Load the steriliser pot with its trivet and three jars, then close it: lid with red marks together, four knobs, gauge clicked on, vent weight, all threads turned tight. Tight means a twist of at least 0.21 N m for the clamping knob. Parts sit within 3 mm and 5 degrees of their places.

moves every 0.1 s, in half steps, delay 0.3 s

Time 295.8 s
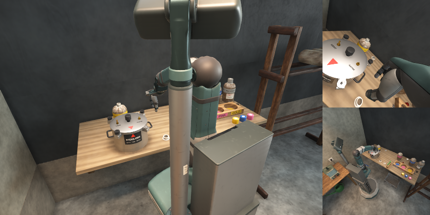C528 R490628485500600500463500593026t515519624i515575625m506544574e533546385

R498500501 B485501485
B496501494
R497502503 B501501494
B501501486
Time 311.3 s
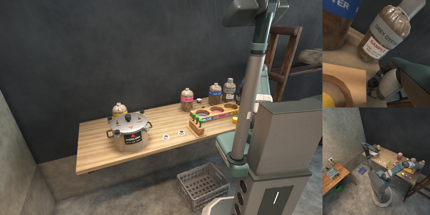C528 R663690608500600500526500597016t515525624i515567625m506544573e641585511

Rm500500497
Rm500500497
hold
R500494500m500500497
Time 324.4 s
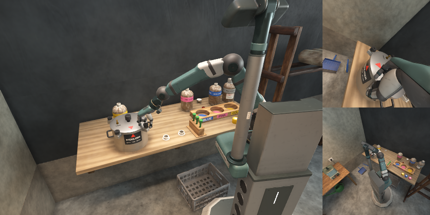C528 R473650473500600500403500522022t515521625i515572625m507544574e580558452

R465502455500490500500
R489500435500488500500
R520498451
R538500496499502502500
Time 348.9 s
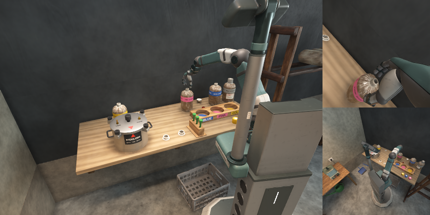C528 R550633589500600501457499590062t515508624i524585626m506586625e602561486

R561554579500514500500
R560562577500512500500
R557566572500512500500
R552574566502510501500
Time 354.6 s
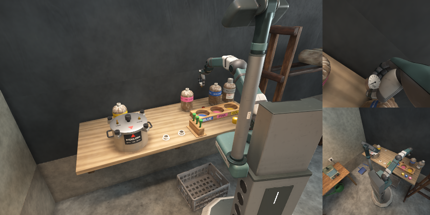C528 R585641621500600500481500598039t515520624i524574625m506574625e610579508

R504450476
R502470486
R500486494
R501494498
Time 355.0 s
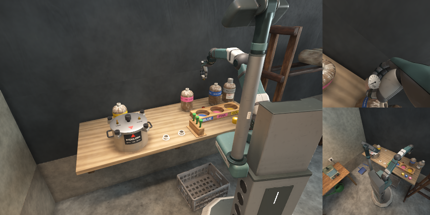C528 R587623613500600500481500598039t515520624i524574625m506574625e612569499

hold
hold
hold
B500500506
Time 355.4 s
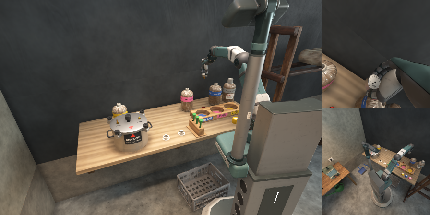C528 R587620612500600500481500598039t515520624i524574625m506574625e612567497

R500500500 B500500516
B500500528
R496500499 B500500539
B500500549
B500500558
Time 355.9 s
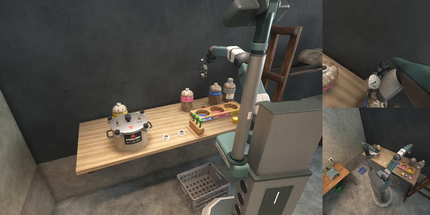C528 R583620611500600500479500598039t515520624i524574625m506574625e611567497

B500500565
R500498500 B500500570
R498498499 B500500574
B500500578
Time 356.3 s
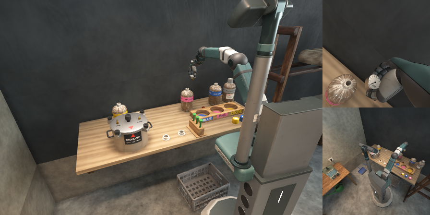C528 R557620603500600500466500594039t515520624i524574625m506574625e601567494

B500500579
B500500578
B500500575
B500500570
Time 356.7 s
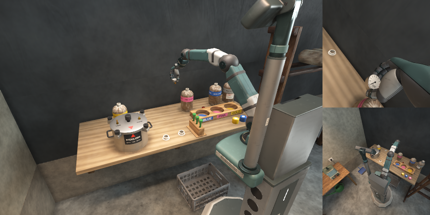C528 R519620584500600500445500584039t515520624i524574625m506574625e586567487

B500500565
B500500558
B500500549
R501500502 B500500539
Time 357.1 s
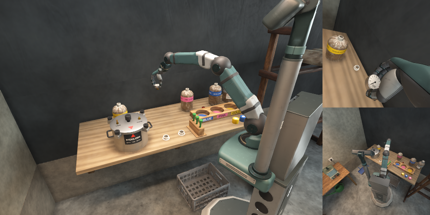C528 R486620556500600500428500569039t515520624i524574625m506574625e574567477

B500500529
B500500518
R503498501
hold
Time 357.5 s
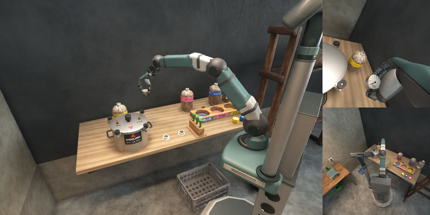C528 R468620533500600500418500557039t515520624i524574625m506574625e567567469

R501500502
hold
hold
R500498500
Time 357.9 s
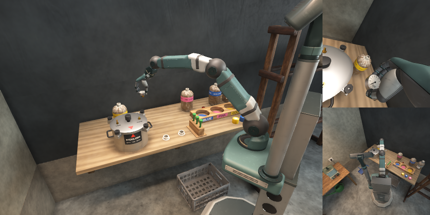C528 R465620529500600500416500555039t515520624i524574625m506574625e566567467

hold
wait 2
R500500491500498500500
R497502479500496500500
R494502460500494500500
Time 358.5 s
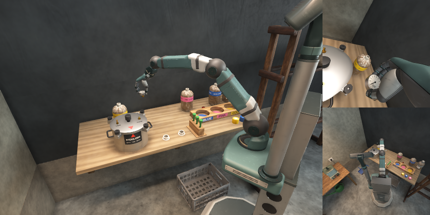C528 R465620529500600500416500555039t515520624i524574625m506574625e565567467

R489506442500492500500
R486516425500488500500t505538486i497479494m500481492
R485528415500486500500
R485540415500486500500
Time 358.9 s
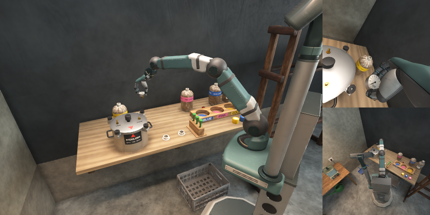C528 R465621524500600500415500553039t515520624i524574625m506574625e566566465

R484550422498488501500
R488558445498492501500
R492556468500496500500
R496542484
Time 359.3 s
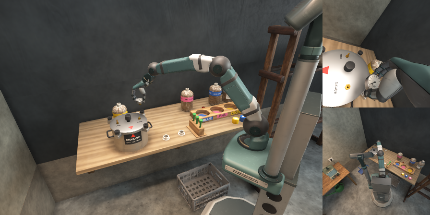C528 R462627508500600501410500544039t516520624i524574625m506574625e568562459

R499526494
R502512499500500500500
hold
R500500500
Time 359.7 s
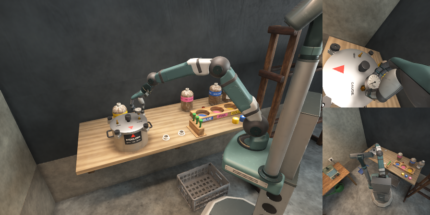C528 R460638499500600500409500540039t517520624i524574625m506573625e566563457

hold
hold
Rt502538486m500482493
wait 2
R500500500
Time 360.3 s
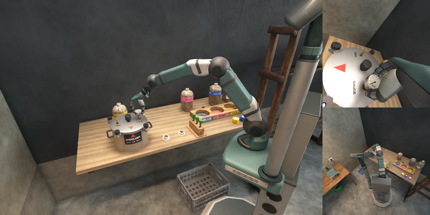C528 R460640499500600500409500540039t517520624i524574625m506573625e566563457

R501504502499500498500
R501508502
R499508503499500498500
R500508500
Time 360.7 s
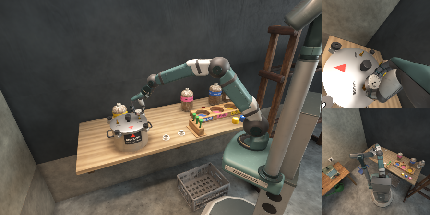C528 R460640499500600500409500540039t516520624i524574625m507574625e566563457

R500510500
R500510500
R500510500
R500510500
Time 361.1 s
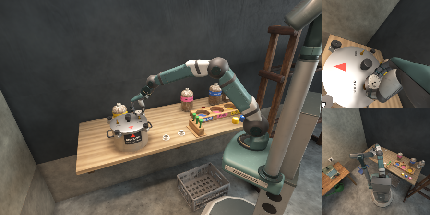C528 R460642499501600499409501541039t516520624i524574625m507574625e565564457

R500510500
R500508500
R500506500
hold
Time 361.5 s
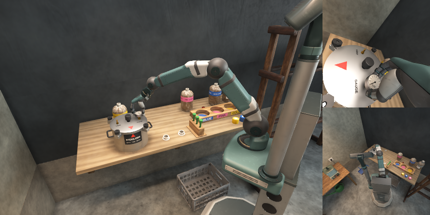C528 R460644499501600499409501541039t516520624i524574625m507574625e564564457

hold
R500500500
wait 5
R501504502t504542484i497478494m499480493
R501510502
R500514500t504543483i497477493
R500520500
